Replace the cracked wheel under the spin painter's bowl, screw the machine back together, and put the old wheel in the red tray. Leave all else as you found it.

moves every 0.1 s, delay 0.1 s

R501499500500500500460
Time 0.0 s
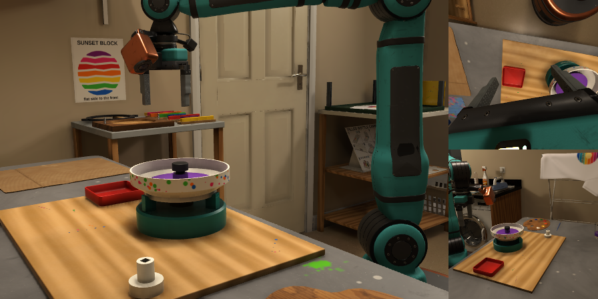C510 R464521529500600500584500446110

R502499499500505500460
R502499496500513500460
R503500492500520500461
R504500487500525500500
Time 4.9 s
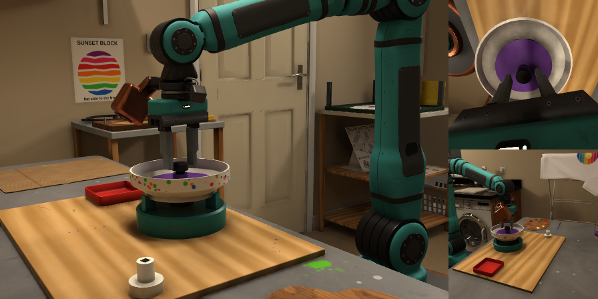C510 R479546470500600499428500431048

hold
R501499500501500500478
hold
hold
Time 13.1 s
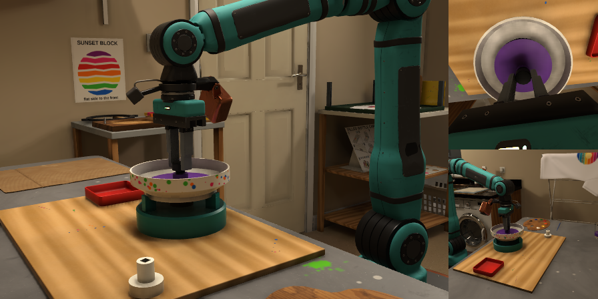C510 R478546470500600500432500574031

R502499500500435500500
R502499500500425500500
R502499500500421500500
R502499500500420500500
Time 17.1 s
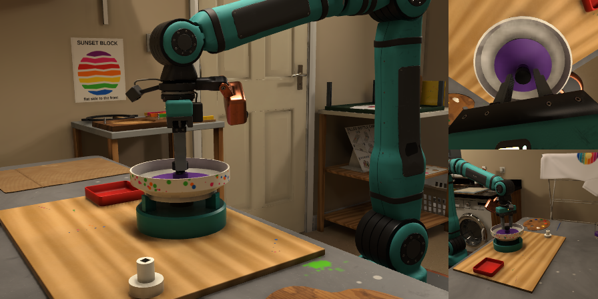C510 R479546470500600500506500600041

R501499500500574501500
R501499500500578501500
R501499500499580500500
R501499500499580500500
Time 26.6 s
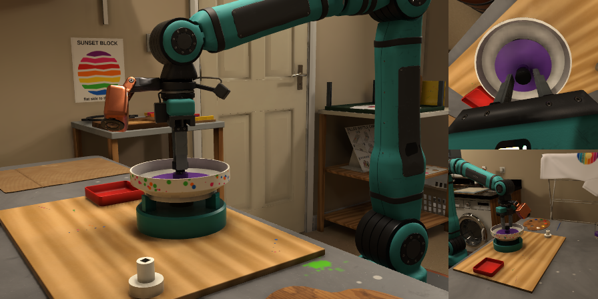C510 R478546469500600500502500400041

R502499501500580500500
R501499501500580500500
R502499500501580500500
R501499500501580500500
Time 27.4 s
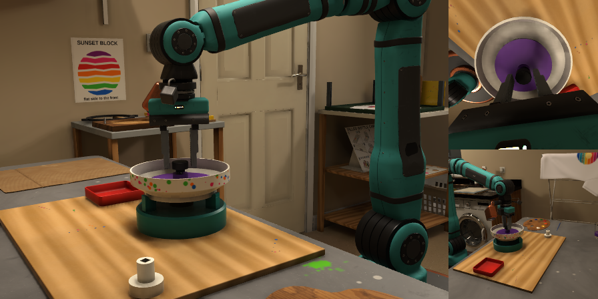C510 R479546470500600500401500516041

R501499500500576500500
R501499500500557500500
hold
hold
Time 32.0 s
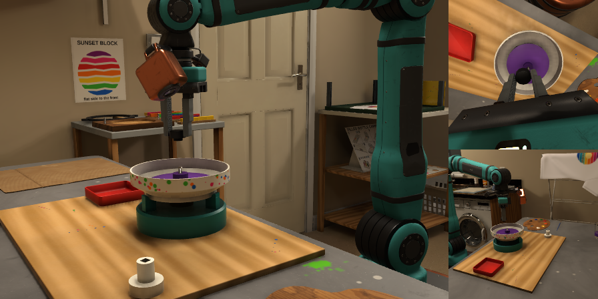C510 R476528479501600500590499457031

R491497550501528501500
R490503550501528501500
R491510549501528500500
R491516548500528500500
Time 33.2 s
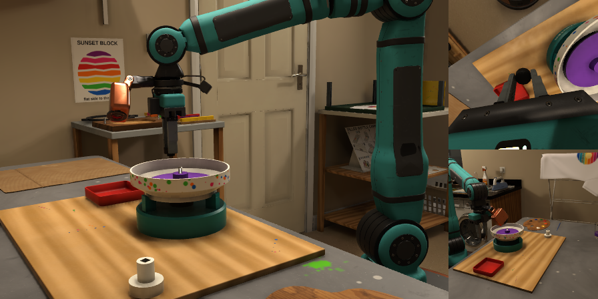C510 R469551511500600500526500404031

R501556502500514500500
R501553501
R501542500
R502530500
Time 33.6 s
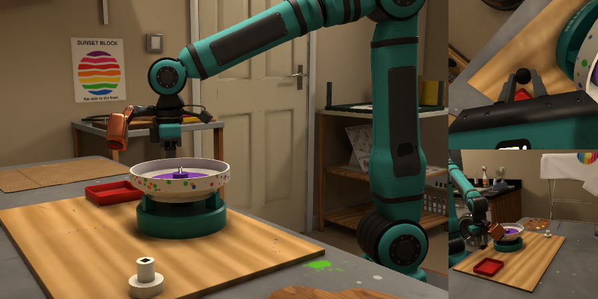C510 R469566511501600500515500401031

R502516500
hold
hold
hold
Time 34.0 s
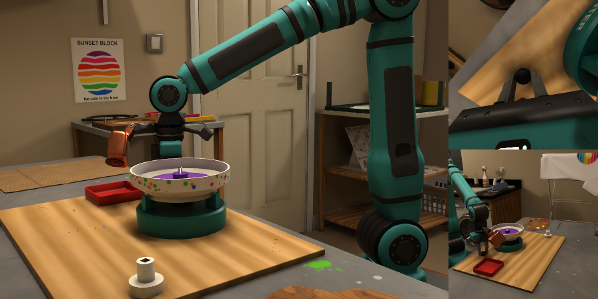C510 R469572511500600500514500401031

hold
R501499500500500500517
hold
hold
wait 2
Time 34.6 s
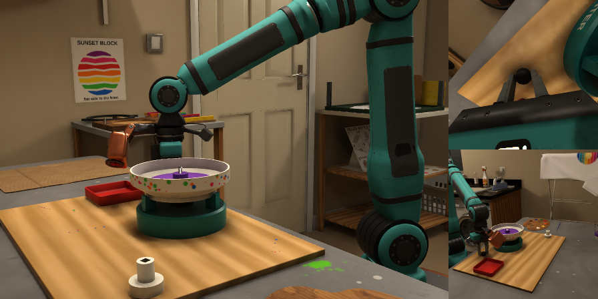C510 R469572511501600500514500401048

hold
R501493501
R501483501
R501466501
R501447500
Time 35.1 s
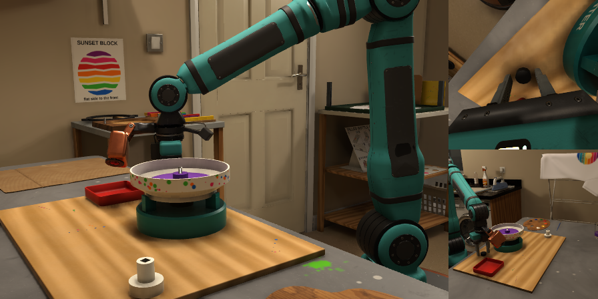C510 R469569511501600500514500401048

R501432498500498501500
R502424495500494501500
R505424485500491500500
R508431471500489500500
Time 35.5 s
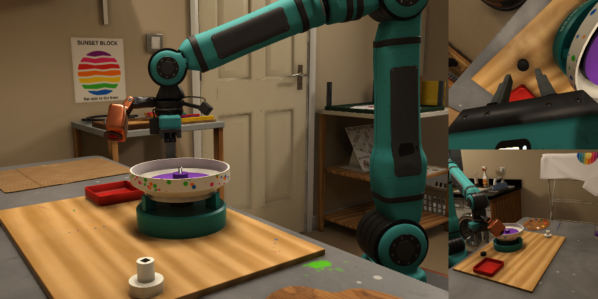C510 R469551511500600500517500401048

R511444455500488500500
R514460440500488500500
R516476430500487500500
R517488425500487499500
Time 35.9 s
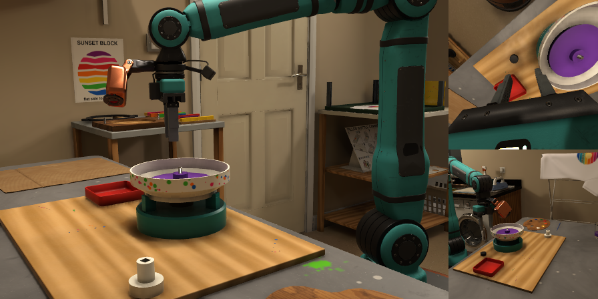C510 R472535498500600501529501404048

R517500426499488500500
R516512431499490500500
R514521445499493500500
R510526464
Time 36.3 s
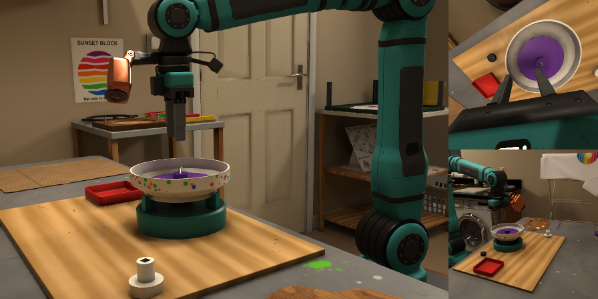C510 R477535476500600501540501408048

R506523481
R503515493
hold
hold
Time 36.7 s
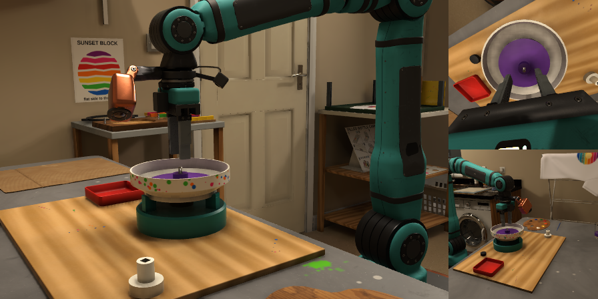C510 R478541470500600500542500409048

hold
hold
R501505500
R501511500
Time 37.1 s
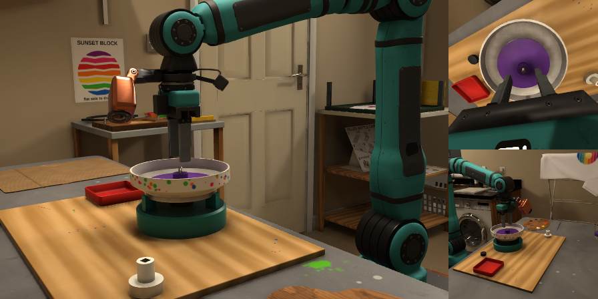C510 R478542470500600500542500409048

R501519500
R501524500
R501522500
R502518500
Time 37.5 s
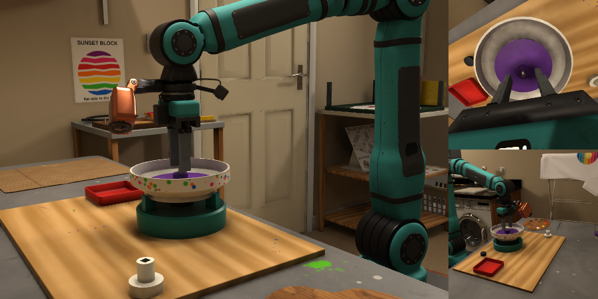C510 R478548469500600500542500409048

R502511500
hold
hold
hold
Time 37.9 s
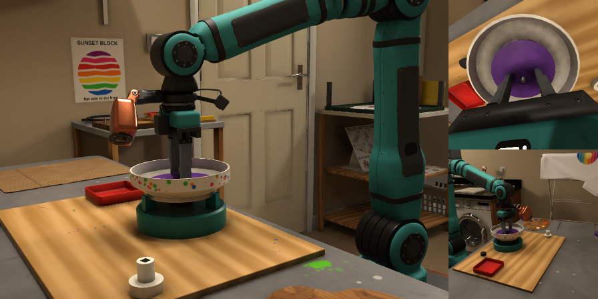C510 R479551469500600500542500409048

R501499501500499500475
hold
hold
R501499500500500500500
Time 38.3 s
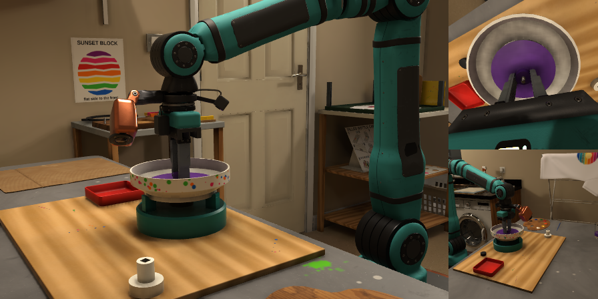C510 R478551470500600500543500410029

hold
R501499500500500500494
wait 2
R501489500
R501478500
R501465500
R501455500
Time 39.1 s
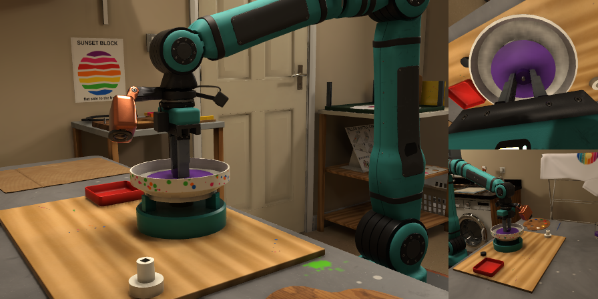C510 R478546469500600500543500410029

R498446495
R494439488
R485443472
R476454457
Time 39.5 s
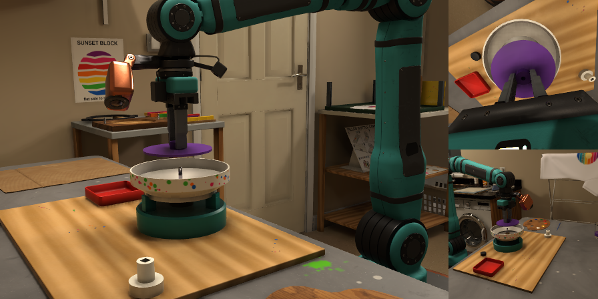C510 R477531467500600500543500410029

R468472443
R464488435
R463503433
R464517434
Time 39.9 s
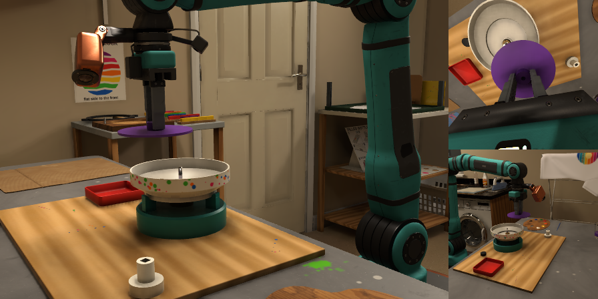C510 R467525449500600501543500410029

R468533441
R472548449
R480561463
R487571475
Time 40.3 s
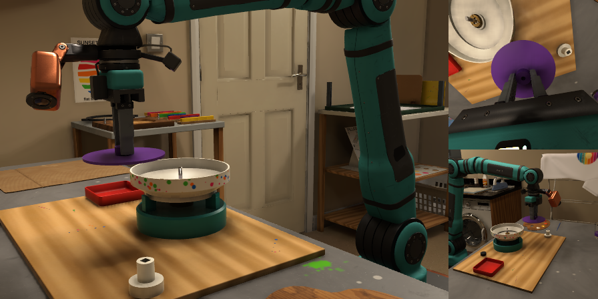C510 R458537432501600501543500410029

R494576486
R498577493
R500571498
R501561500
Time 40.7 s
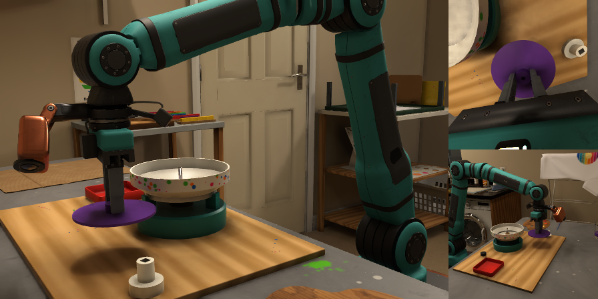C510 R456560429500600500543500410029

R502545501
R502531500
hold
R501507500
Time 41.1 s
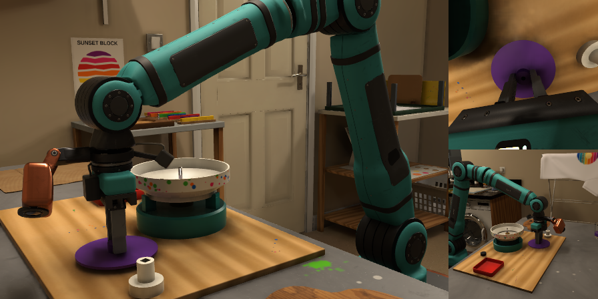C510 R456572429500600500543500410029

hold
hold
hold
R501499501500500500517
hold
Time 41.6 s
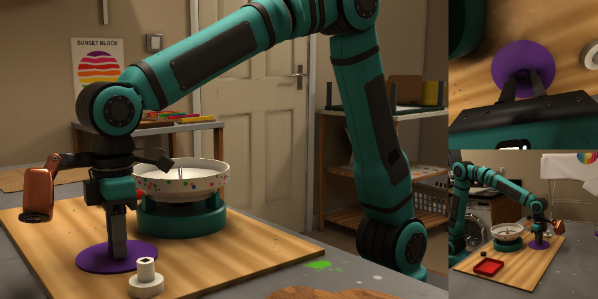C510 R456572429500600500543500410033

hold
hold
R501494500
R501485500
R501470500500500501506
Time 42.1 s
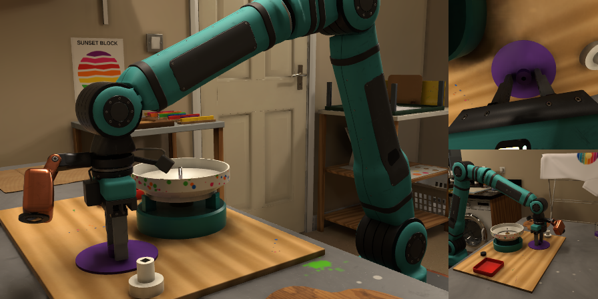C510 R456572429500600500543500410046

R501453500
R503440503500499500500
R505432507500498500500
R511436517500497500500
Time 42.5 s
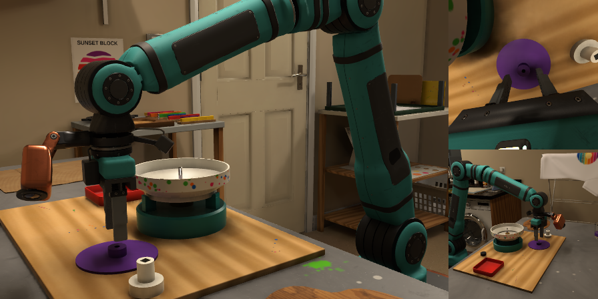C510 R456557429500600500544500410052

R519445531500496500500
R527459545500495500500
R533475555500495500500
R536487561500495500500
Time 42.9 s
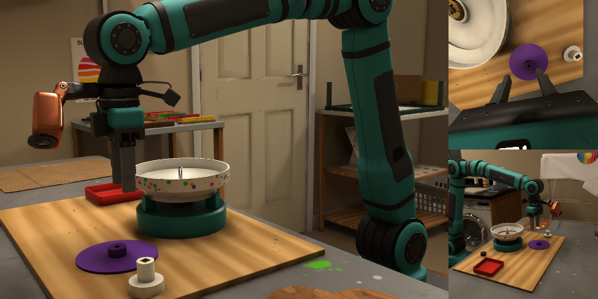C510 R461544438500600500547500412052

R538495563500495500500
R537498562500496500500
R535499559500495500500
R530499551500495500500
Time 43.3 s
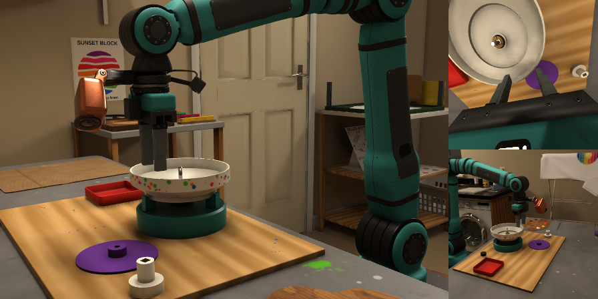C510 R471542456500600500551500414052

R524499540501495500500
R517499527501496500500
R510499515
hold
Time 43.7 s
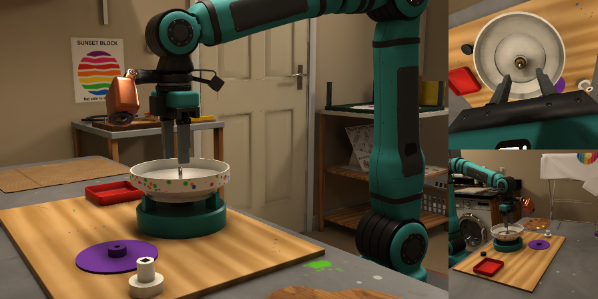C510 R478542468500600500555500417052

hold
hold
hold
R502508500
R502518500
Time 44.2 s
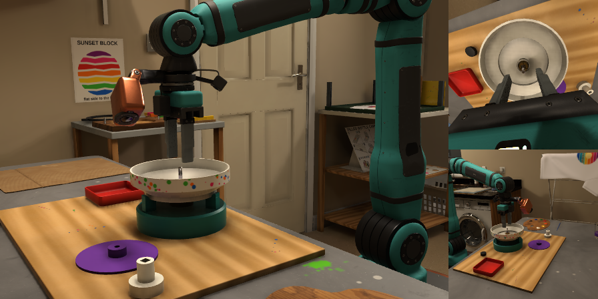C510 R478543469500600500556500417052

R502531500
R501538501
R501536501
R501529501
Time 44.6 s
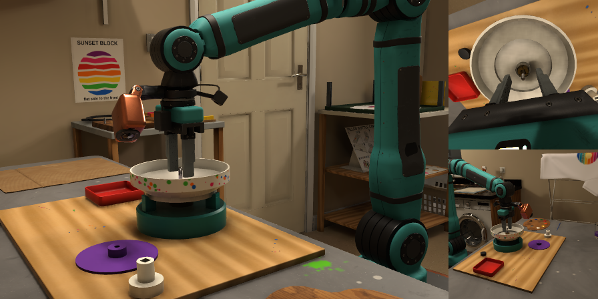C510 R478552470500600500556500417052

R501517500
hold
R501502500
hold
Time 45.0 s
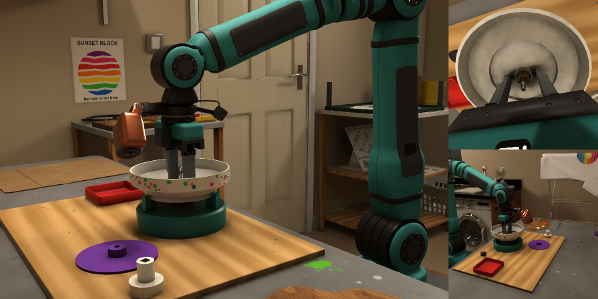C510 R478557470500600500556500417052

R501499500500500500479
hold
hold
hold
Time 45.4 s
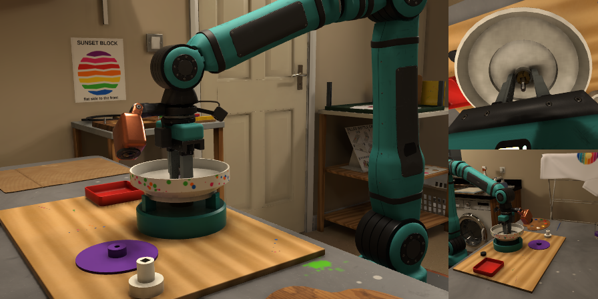C510 R478557470500600500556500417035

hold
R501499501500500500494
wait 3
R502489500
R501479500
R501465500
R501457500
R500451500
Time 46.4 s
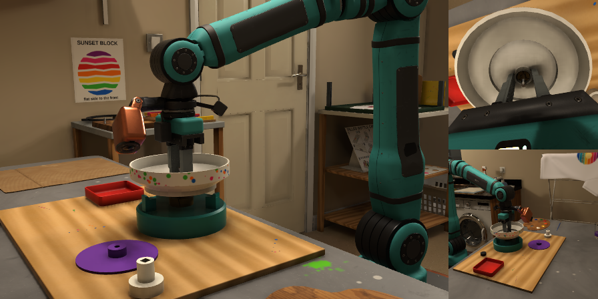C510 R478551470500600500556500417035

R495450500
R477457500
R457468500
R438481500
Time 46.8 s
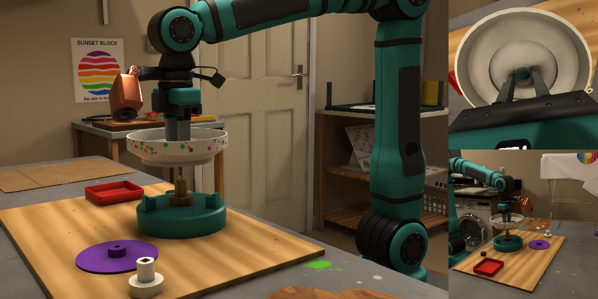C510 R476538470500600500556500417035

R427491500
R423498501
R422503501
R424513501
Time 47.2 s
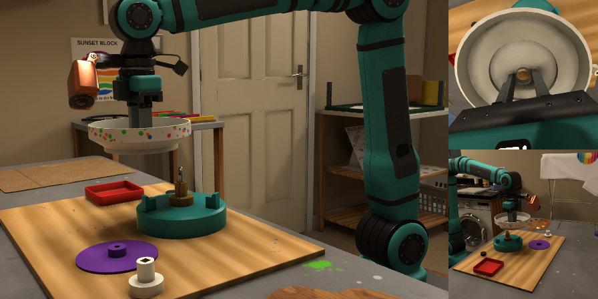C510 R454535469501600500556500417035

R429524501
R438540500
R450553501
R465564500
